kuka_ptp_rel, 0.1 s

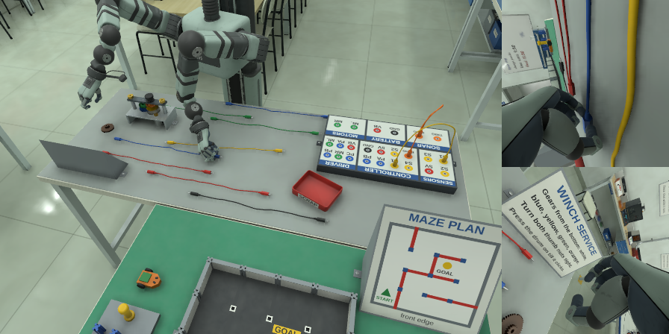R joints 134 23 52 96 67 4 -33, 577 -210 184, 2 -34 -94, 100 5 0, 14, tips 15 21 90, 14 58 91, 5 37 62, -9 34 55. L joints 119 -15 24 115 69 5 25, 439 248 2, -19 67 -72, -96 -27 0, 8, tips 14 -25 90, 15 -54 91, 5 -36 62, -9 -34 55. Torso joints 645. Base. Camera 1129 897 925, -56 -40 -73, -53 85 -5

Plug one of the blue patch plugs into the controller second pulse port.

R: GRIP(14.1)
L: GRIP(4.4)
